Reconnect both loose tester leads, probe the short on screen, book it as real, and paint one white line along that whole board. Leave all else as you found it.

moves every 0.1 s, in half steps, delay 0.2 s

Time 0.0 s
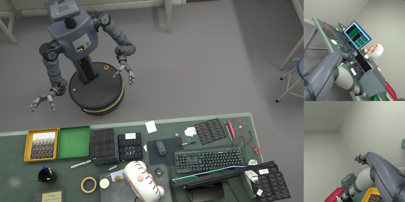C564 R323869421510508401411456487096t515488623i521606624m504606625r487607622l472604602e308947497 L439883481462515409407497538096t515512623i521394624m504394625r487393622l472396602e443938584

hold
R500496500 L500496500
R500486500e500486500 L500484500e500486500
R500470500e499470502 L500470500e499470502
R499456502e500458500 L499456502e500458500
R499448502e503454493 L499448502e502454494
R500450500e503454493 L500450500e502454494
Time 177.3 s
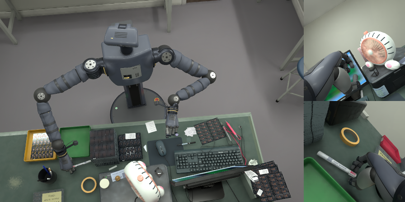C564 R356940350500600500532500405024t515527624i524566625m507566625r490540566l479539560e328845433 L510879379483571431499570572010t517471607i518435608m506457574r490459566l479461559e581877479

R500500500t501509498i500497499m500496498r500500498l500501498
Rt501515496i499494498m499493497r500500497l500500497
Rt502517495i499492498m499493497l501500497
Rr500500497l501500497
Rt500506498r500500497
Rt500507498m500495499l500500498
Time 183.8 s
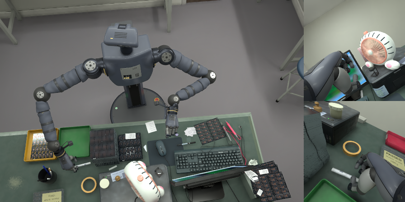C564 R366931351532594511525503403012t517527606i517565608m506543574r490541566l479540559e327846436 L510879379483571431499570572010t517471607i518435608m506457574r490459566l479461559e581877479

R502504501t500499501i499505502m500500501r500500501l500500501
Rm500500501
R500504500
R500508500
R500510500
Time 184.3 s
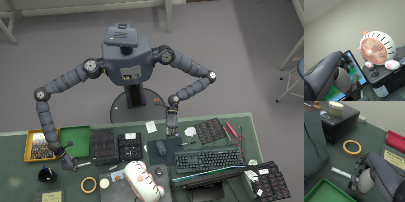C564 R366932351532594511525503403008t518530605i518563607m506544574r490540565l478539559e327847435 L510879379483571431499570572010t517471607i518435608m506457574r490459566l479461559e581877479

R500510500
R499510502
R500512500
R500514500
R500516500
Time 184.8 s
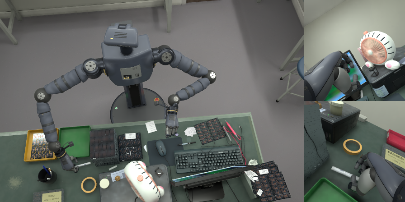C564 R366935351532594511525503403010t517529606i518565607m506544574r490540566l478539559e328848435 L510879379483571431499570572010t517471607i518435608m506457574r490459566l479461559e581877479

R500516500
R500512500
hold
R500500500
hold
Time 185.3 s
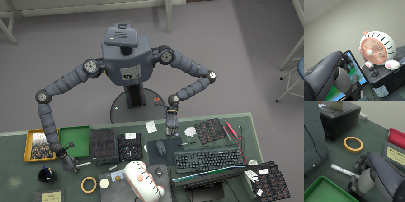C564 R366939351532594511525503403010t517529606i518565607m506544574r490540566l478539559e329850433 L510879379483571431499570572010t517471607i518435608m506457574r490459566l479461559e581877479

hold
R500514500e506502489
R500526500
R500526500
R500522500
hold
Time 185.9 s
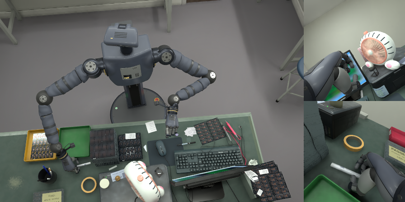C564 R366942351532594511525503403010t517529606i518565607m506544574r490540566l478539559e330851432 L510879379483571431499570572010t517471607i518435608m506457574r490459566l479461559e581876479

hold
hold
hold
Rt500504500i500496500
Ri500495500
Rt500504500
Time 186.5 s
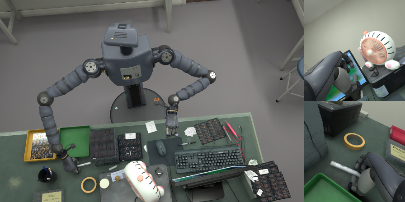C564 R366944351532594511525503403010t517529606i518565607m506544574r490540566l478539559e330852431 L510879379483571431499570572010t517471607i518435608m506457574r490459566l479461559e581877479

Rt500503500i501495500
Ri501495500
Rt500502500i501495500
Rt500499499i500499499
Rt500502498i500498498m500500498r500500498l501500499
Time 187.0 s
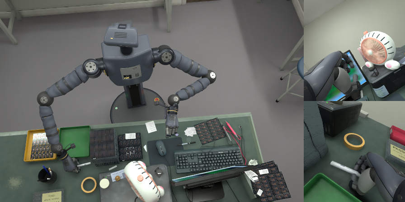C564 R366944351532594511525503403002t517534606i519558608m506544574r490540566l478539559e330852431 L510879379483571431499570572010t517471607i518435608m506457574r490459566l479461559e581877479

Rt501505497i501496497m500500497r500500497l501500497
hold
Rt501506498i501494498m500500497r500500497
Rm500500497r500500497l501500498
Ri501493497m500500497l501500498
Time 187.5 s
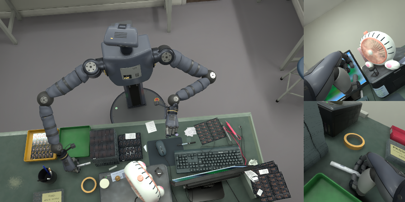C564 R366944351532594511525503403001t518534605i519557607m506544571r490540563l479539557e330852431 L510879379483571431499570572010t517471607i518435608m506457574r490459566l479461559e581877479

Rt501507497m500500497r500500497l500500498
Rm500500497l500500498
hold
Rm500500497r500501497l500501498
R500496500
R500488500
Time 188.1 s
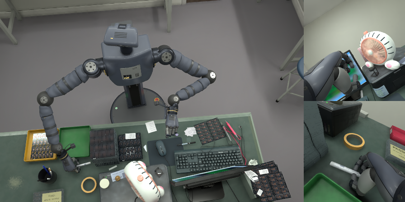C564 R365944351532594511525503403001t518534606i519557608m506544567r490540559l479540554e330852431 L510879379483571431499570572010t517471607i518435608m506457574r490459566l479461559e581877479

R500478500m500501498r499501499l500501499
R502472501
R502472501
R500476500r500502499l500501499
R500486500
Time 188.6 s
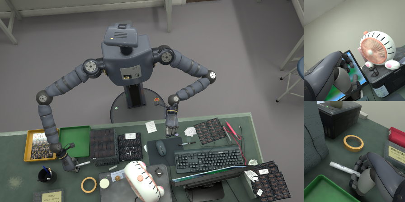C564 R366940351532594511525503403001t518534606i519557608m506545563r490542557l478541552e329850432 L510879379483571431499570572010t517471607i518435608m506457574r490459566l479461559e581877479

R500494500
hold
hold
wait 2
R497482500
R496460499
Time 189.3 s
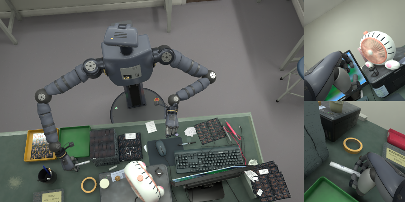C564 R366937351532594511525503403001t518534606i519557608m506545563r490543556l478542551e328848434 L510879379483571431499570572010t517471607i518435608m506457574r490459566l479461559e581877479

R490434500
R487412500
R487398503498498499500
R492394507494498498500 L500502503
R495392509490498497500 L497510510497500503500
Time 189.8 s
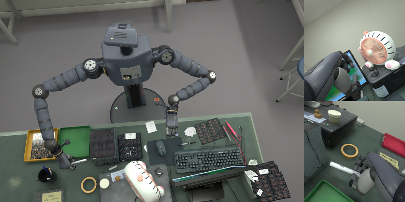C564 R363921351532594511525503403001t518534606i519557608m506545563r490543556l478542551e325844438 L510879379483571431499570572010t517471607i518435608m506457574r490459566l479461559e581877479

R501392511488498496500 L497522520493498505500
R516398515487498494500 L494542536489496507500
R533408519487498494500 L492556548485496509500t500501500i500499500
R562434522488498496500 L489566558483496512500
R589462523490498497500 L488572560482496513500e469548586
